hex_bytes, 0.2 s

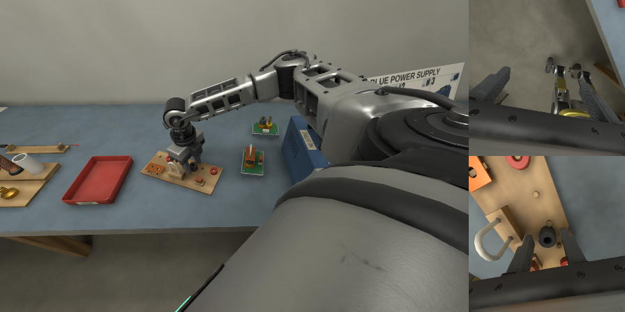R -142 447 347, 0 100 0, 49 0 87, 42. L -406 166 -71, 0 100 0, 73 0 69, 110. Base. Head -43 49. Camera 480, 0 75 66, 100 0 0

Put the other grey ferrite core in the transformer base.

7FF80580B8008008009E2800800800800800800000800800800800800
